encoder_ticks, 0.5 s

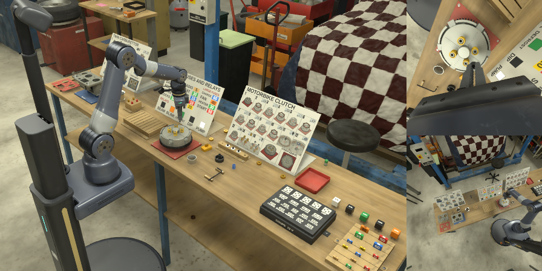R joints 1 32 84 0 64 -144, 520 -5 154, 1 -1 -100, 59 80 0, 8. Torso joints 528. Base. Camera -565 -1216 1099, 60 58 -55, 70 -72 0
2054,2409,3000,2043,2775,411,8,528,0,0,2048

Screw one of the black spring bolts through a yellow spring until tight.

2024,2401,3039,2044,2747,246,0,528,0,0,2048
